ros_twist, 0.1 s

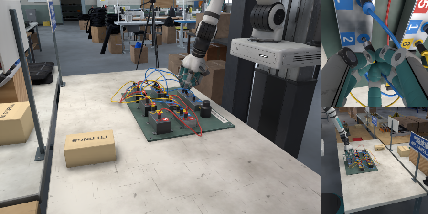R 446 -4 89, 19 -24 -95, 60 -74 31, 6, tips 0 -11 147, 12 -4 148, 7 9 147, -6 9 147, -12 -4 148. Base. Camera 915 960 437, -31 -87 -39, -94 34 0

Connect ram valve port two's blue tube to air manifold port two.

twist: {linear: {x: 0.009, y: -0.007, z: -0.021}, angular: {x: 0.00, y: 0.00, z: 0.00}}
gripper: {position: 0.000}
thumb: {thumb_x: 0.000, thumb_y: 0.000, thumb_z: 0.000}
index: {index_x: 0.000, index_y: 0.000, index_z: 0.000}
middle: {middle_x: 0.000, middle_y: 0.000, middle_z: 0.000}
ring: {ring_x: -0.012, ring_y: 0.001, ring_z: 0.000}
little: {little_x: 0.000, little_y: 0.000, little_z: 0.000}
cmd_vel: {linear: {x: 0.000, y: 0.000}, angular: {z: 0.00}}
